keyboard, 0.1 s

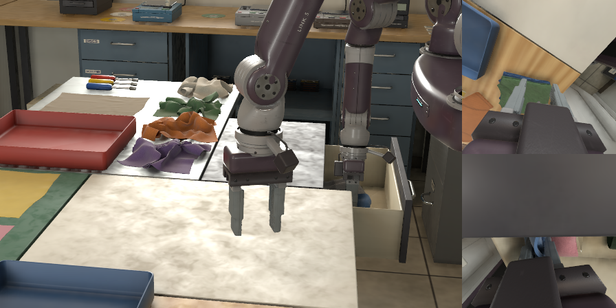R 309 744 1654, -3 96 -27, 11 27 96, 23. L 46 482 1009, 0 100 0, 97 0 23, 50. Base. Camera 1456, 1 34 94, 100 -2 0

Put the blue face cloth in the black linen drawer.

R> f4 w4 x3
